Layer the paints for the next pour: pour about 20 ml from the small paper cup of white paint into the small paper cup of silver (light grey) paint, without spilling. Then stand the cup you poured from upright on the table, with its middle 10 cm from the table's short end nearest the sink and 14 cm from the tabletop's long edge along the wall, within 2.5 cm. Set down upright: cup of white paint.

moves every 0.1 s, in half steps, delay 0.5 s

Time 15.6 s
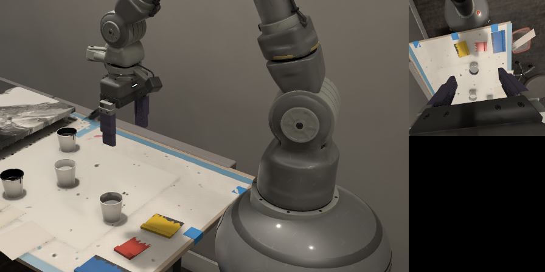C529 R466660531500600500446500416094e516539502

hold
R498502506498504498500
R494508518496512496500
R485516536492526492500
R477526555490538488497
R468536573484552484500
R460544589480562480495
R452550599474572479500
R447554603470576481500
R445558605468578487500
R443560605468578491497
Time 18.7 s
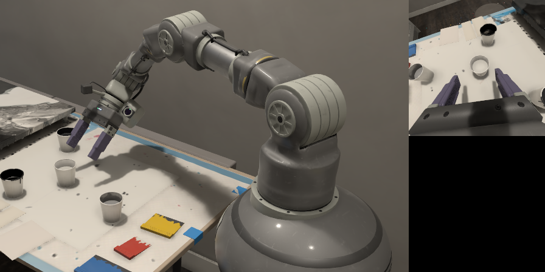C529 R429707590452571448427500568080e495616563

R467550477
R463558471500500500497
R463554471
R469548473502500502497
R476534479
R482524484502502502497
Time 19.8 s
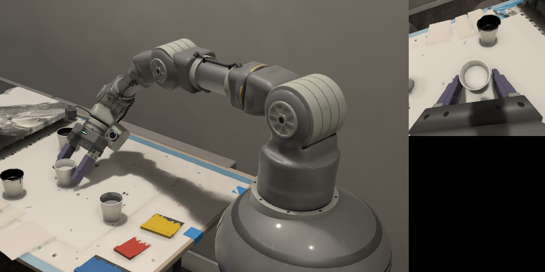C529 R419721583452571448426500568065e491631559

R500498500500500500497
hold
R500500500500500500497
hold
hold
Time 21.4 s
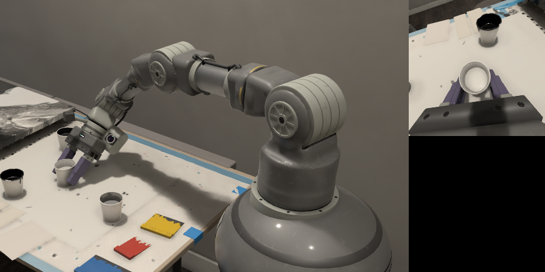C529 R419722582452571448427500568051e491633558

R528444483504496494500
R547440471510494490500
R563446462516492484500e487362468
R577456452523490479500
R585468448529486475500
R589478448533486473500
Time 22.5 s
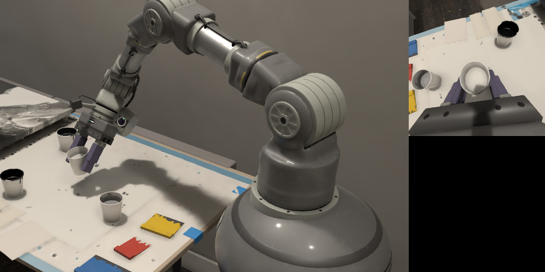C529 R432708574462581455424500564049e488600553

R565500460514492490500
R547500469
R533502477504498496500
R518500486
hold
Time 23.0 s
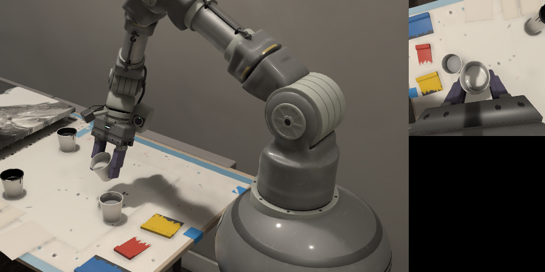C529 R450706564481594473418500557049e486581540

hold
hold
hold
hold
hold
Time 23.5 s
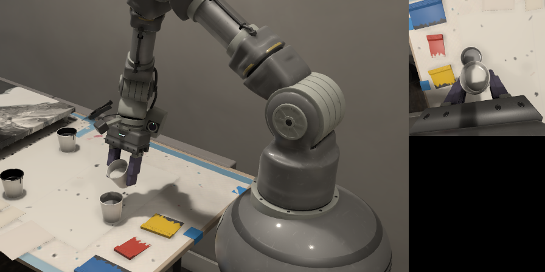C529 R460707558485597479416499554049e488575536

hold
hold
hold
hold
R500502498508500494500
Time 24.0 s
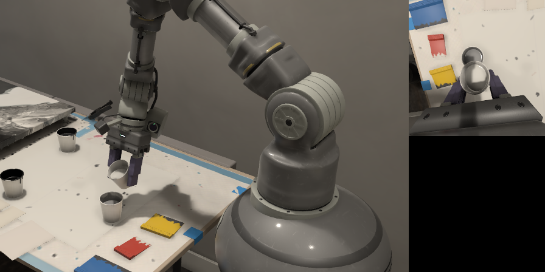C529 R460707557486597479416500554049e488575536

R500504496518500488500
R500506492526500483500
R500504492533500479500
R500504494535500477500
R500502496537500477500
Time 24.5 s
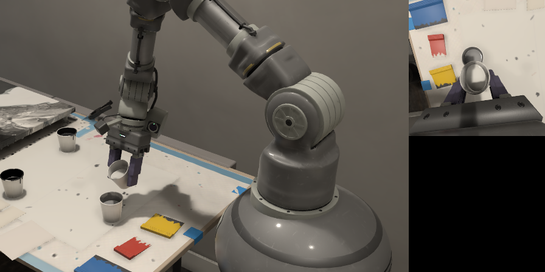C529 R460707557486597478416500554049e487575536

R502502498535500479500
R502500502530500481500
R502498502528500481500
R500498502526500483500
R500496500524500485500
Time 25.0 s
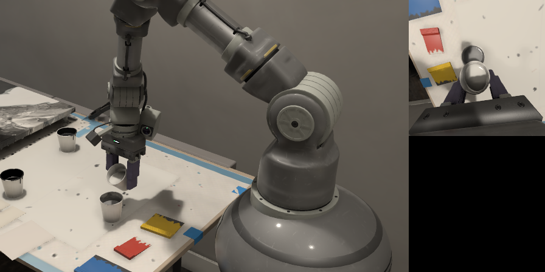C529 R460708556497600495416500554049e480575523

R500496500520500488500
hold
R500498500506500496500
R502500500
hold
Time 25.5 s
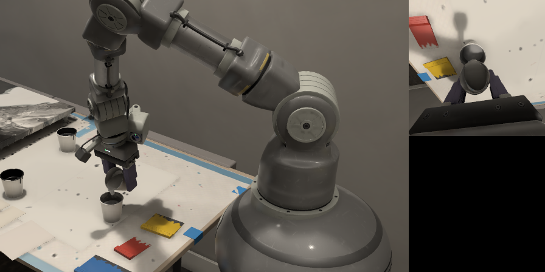C529 R460708556511598516416500554049e470581501

hold
hold
hold
hold
hold
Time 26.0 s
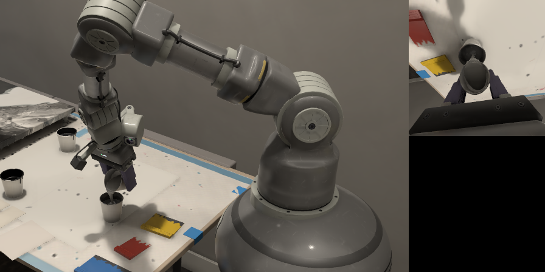C529 R460707556516595525416500554049e467585492

hold
hold
hold
hold
hold
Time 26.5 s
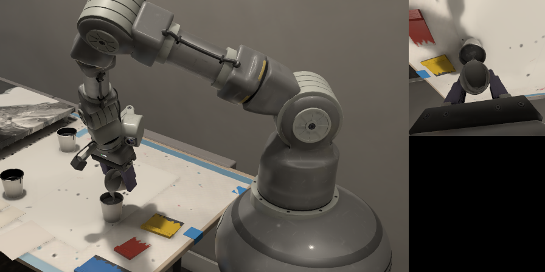C529 R460707556516595525416500554049e467585492

hold
R500500500498500502500
R500502500488500508500
R500502500478500513500
R500502500468500519500
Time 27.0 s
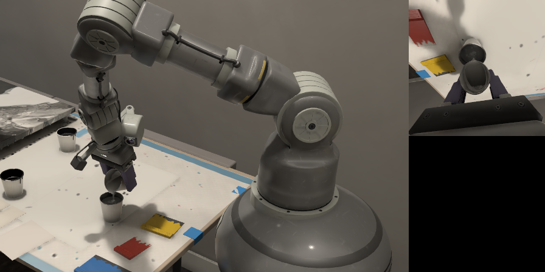C529 R460707556516595525416500554049e467585492

R500498500463500523500
R500496498463500525500
R500494500463500525500
R500492502463500525500
R500492504463500523500
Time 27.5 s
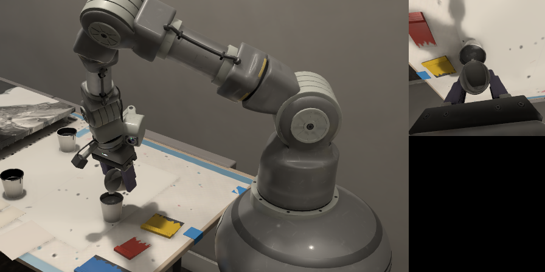C529 R460708556513597520416500555049e469583497

R502494504474500517500
hold
R500496500
R500498500
hold
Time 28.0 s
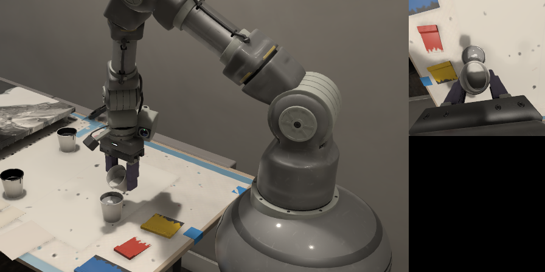C529 R460708556497600495416500554049e480575523

hold
hold
hold
hold
hold
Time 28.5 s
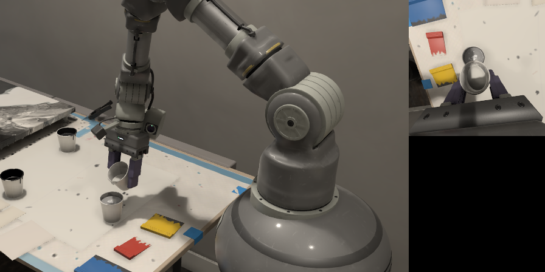C529 R460707556490598484416500554049e486574532

hold
R508498506496500502500
R520496512492500506500
R537494525486500510500
R555492535482500514500e554502567
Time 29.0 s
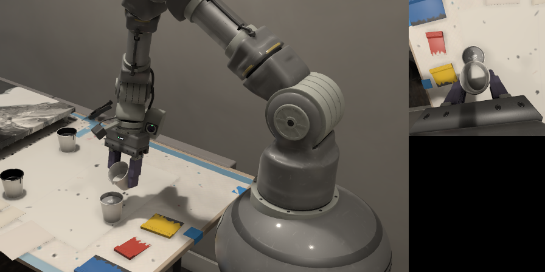C529 R460707557490598484416500554049e486574532

R575494546474500517500
R591496554467500521500
R605500559463500523500
R613504561461500525500
R617514561461500525500
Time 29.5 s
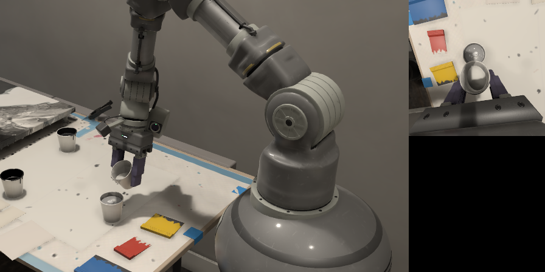C529 R463707558488597481416500554049e488574536

R617522559461500525500
R609538555465500523500
R597550548472500519500
R573562538482502512500
R551566527
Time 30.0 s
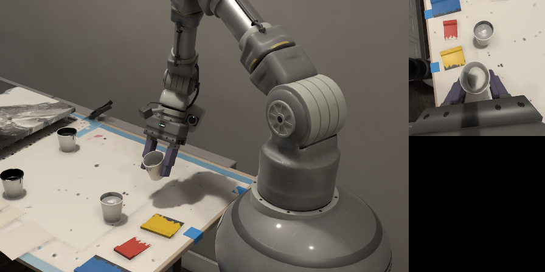C529 R481706569475588460416500554049e505579556

R528556513
R514542506
R504524502
hold
hold
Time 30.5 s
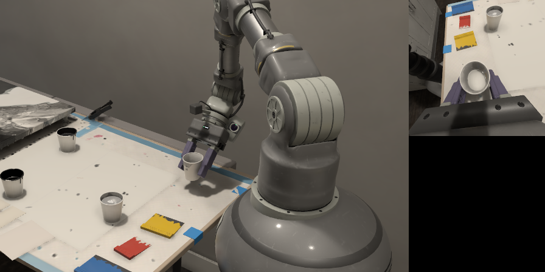C529 R502714580462571441416500554049e524598574

hold
R500500500500500500523
hold
hold
hold
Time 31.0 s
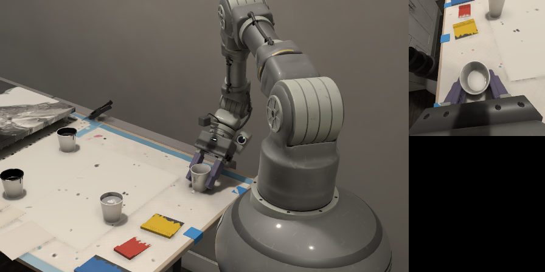C529 R506722582462570440416500554049e526607577

hold
hold
R500498500500500500513
R504494504
R508484510
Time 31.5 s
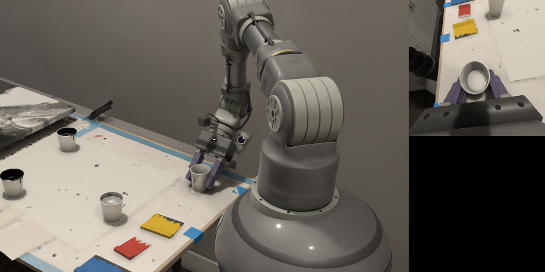C529 R506722582462571440416500554059e526607577

R513470522
R519452530
R525434539
R527418541
R525414539
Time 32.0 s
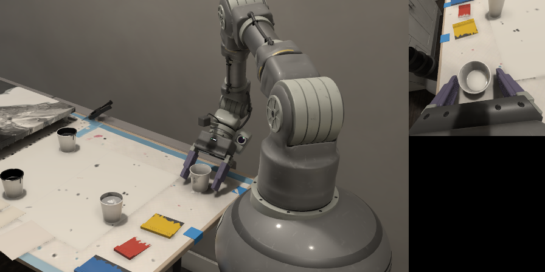C529 R506722582462571440416500554085e526606577

R521420533
R515436522
R510454514
R506472506
R502488502
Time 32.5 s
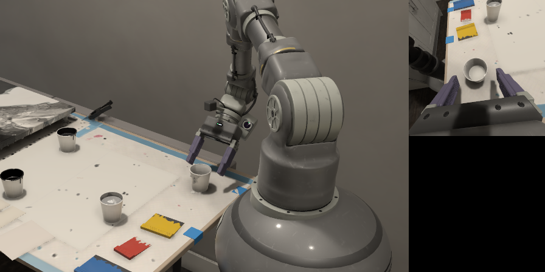C529 R510712588461571441416500555085e529601576

hold
hold
hold
hold
hold
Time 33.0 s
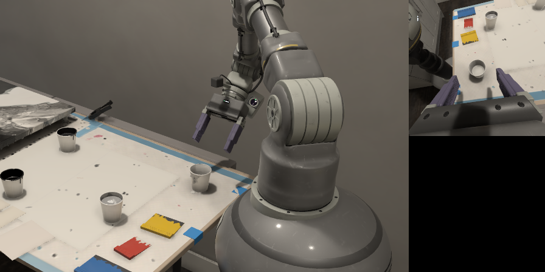C529 R513700593462571441416500554085e531593574

hold
hold
hold
hold
hold
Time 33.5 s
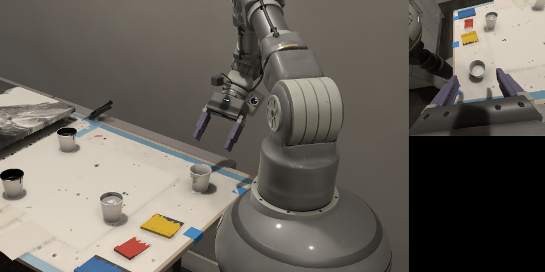C529 R513699593462571440416500554085e531593574

hold
hold
hold
hold
hold
